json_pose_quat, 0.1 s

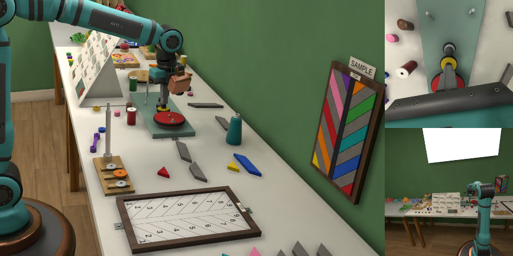R 613 -130 77, 0 0 -100, 100 -6 0, 0. Base. Camera -290 -1436 690, 57 71 -41, 80 -59 8
{"arm": {"position": [0.613, -0.130, 0.077], "rotation": [0.001, 0.727, 0.687, 0.001], "gripper": 0.000}, "base": [0.000, 0.000, 0.000]}

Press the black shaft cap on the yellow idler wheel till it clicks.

{"arm": {"position": [0.613, -0.129, 0.065]}}
